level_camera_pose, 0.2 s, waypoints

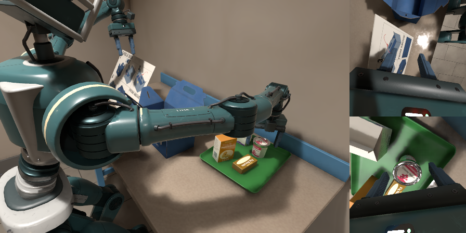R 351 471 640, 0 100 0, 99 0 -16, 94. L -213 210 956, 20 94 -28, -81 0 -58, 50. Base. Camera 536, 1 49 87, 100 -3 0
R588618410500600500599500484094 L447553489520594472419500442050 B500500500

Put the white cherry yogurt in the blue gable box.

R588621410500600500599500484094
